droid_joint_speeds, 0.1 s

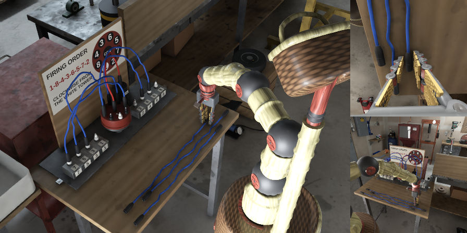R joints 51 -8 82 53 -5 50 58, 369 -453 23, -2 -8 -100, 96 -28 0, 24. Torso joints 171. Base. Camera 52 937 1440, 23 -67 -70, -95 -32 0

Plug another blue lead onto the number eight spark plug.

[0.00, 0.02, -0.01, -0.01, 0.00, 0.01, 0.00, 1.00, 0.000, 0.000, 0.000, 0.00]
